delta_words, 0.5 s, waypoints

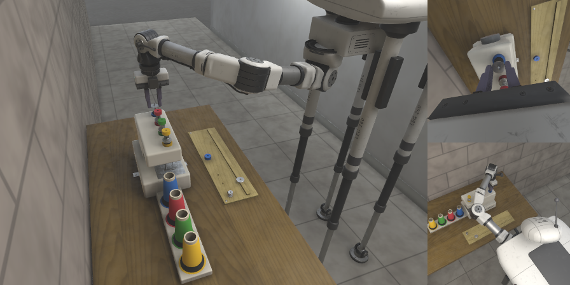R -213 544 1002, -1 100 0, 94 0 33, 27. Base. Camera 775, 0 58 81, 100 0 0

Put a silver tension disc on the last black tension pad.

R down 12 tipaway 0 close 27 B500500500
